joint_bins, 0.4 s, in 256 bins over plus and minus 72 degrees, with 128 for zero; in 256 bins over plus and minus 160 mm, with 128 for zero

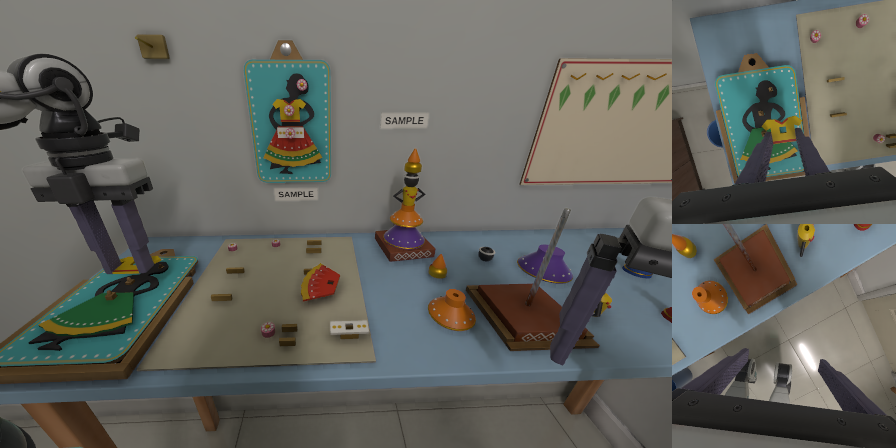R joints 118 26 -92 90 -64 100 -114, 440 -95 95, 0 0 -100, 0 -100 0, 128. L joints 46 124 -33 106 -62 100 34, 236 540 87, 1 -1 -100, 61 -79 1, 41. Torso joints 118. Base. Head 36 26. Camera 144 54 334, 73 53 -44, 59 -81 0

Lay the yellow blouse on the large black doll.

128 128 128 128 128 128 128 255 131 126 113 119 121 122 115 75 128 128 128 128 128 128
